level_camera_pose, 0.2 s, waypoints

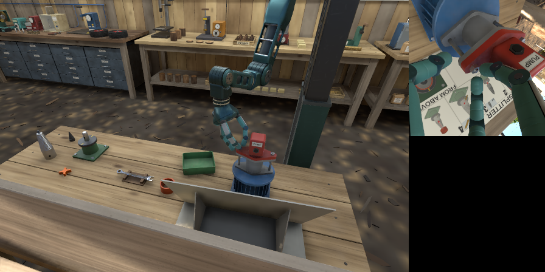R 119 480 654, 42 72 -55, 44 -69 -57, 33, tips 0 -47 153, 12 7 153, -12 7 152. Base. Camera 692, -1 56 83, 100 1 0
R530620413542572445544431443033t500500500i500500500m500500500 B500500500

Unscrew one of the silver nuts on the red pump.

R530623414534572439534430437033i500501500
